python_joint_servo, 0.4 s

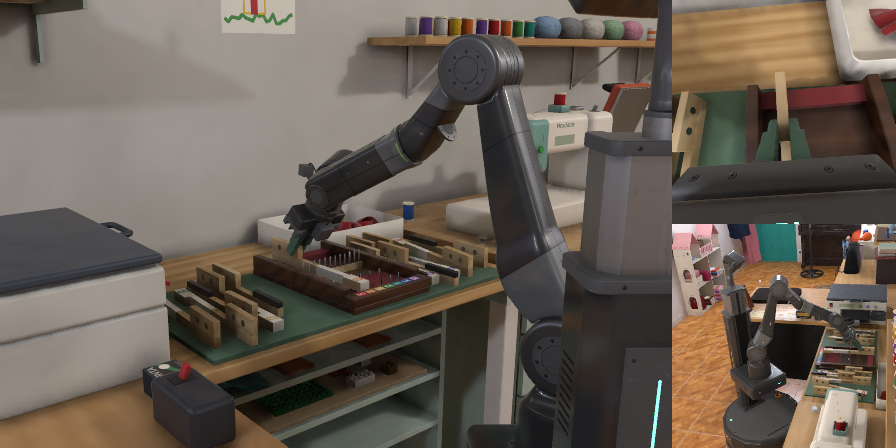R joints -53 29 89 -18 24 26, 500 431 77, 48 42 -77, 65 -76 0, 12. Torso joints 226. Base. Camera -905 351 469, 97 0 -24, 0 -100 0
arm.servo_j([-0.921, 0.510, 1.553, -0.318, 0.422, 0.457])
arm.gripper.move(0.012)
torso.move(0.226)
base.move(0.000, 0.000, 0.000)

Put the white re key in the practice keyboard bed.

arm.servo_j([-0.922, 0.512, 1.554, -0.320, 0.420, 0.459])
arm.gripper.move(0.022)
